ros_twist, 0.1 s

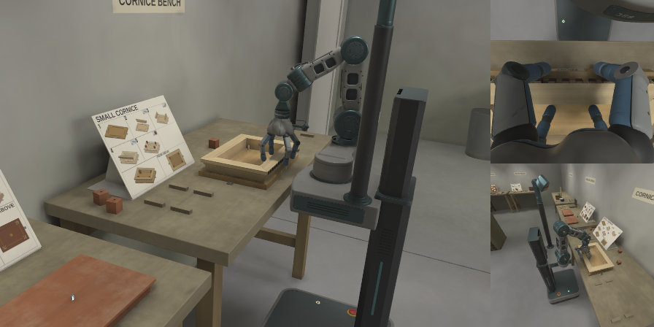R 296 -98 71, 0 0 -100, 70 71 1, 106, tips 0 -63 157, 63 0 158, 0 62 158, -62 0 157. Base. Camera -207 1495 642, 35 -87 -34, -92 -39 5

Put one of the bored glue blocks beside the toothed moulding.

twist: {linear: {x: 0.039, y: 0.070, z: 0.137}, angular: {x: 0.04, y: -0.03, z: 0.13}}
gripper: {position: 0.092}
thumb: {thumb_x: 0.000, thumb_y: 0.062, thumb_z: 0.000}
index: {index_x: -0.055, index_y: 0.000, index_z: 0.000}
middle: {middle_x: 0.000, middle_y: -0.058, middle_z: 0.000}
ring: {ring_x: 0.058, ring_y: 0.000, ring_z: 0.000}
cmd_vel: {linear: {x: 0.000, y: 0.000}, angular: {z: 0.00}}
